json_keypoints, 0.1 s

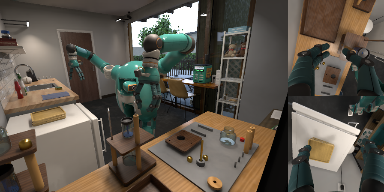R 249 -421 1157, 0 -1 -100, 0 100 -1, 126, tips 0 -75 146, 12 74 147, -12 74 147. L 562 386 1127, 27 -4 -96, -16 -99 -1, 32, tips 0 25 146, 12 -24 147, -12 -24 147. Base. Camera 1004 624 1315, -84 -46 -28, -47 88 -5
{"right": {"points": [249.0, -420.4, 1277.4, 248.8, -494.1, 1157.8, 249.2, -348.0, 1157.0], "thumb": [0.0, -74.9, 145.6], "index": [11.5, 73.6, 146.7], "middle": [-11.5, 73.6, 146.7]}, "left": {"points": [528.9, 390.7, 1242.5, 557.5, 360.2, 1127.1, 566.1, 411.7, 1127.4], "thumb": [0.0, 25.0, 145.5], "index": [11.5, -24.3, 147.0], "middle": [-11.5, -24.3, 147.1]}, "base": [0.0, 0.0, 0.000]}

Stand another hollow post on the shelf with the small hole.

{"right": {"points": [249.2, -420.1, 1277.4, 248.9, -493.9, 1157.8, 249.3, -347.8, 1157.0]}, "left": {"points": [529.0, 390.6, 1242.4, 557.7, 360.2, 1126.9, 566.2, 411.6, 1127.3], "thumb": [0.0, 25.1, 145.5], "index": [11.5, -24.4, 146.9], "middle": [-11.5, -24.2, 147.1]}, "base": [-0.5, 1.1, 0.003]}
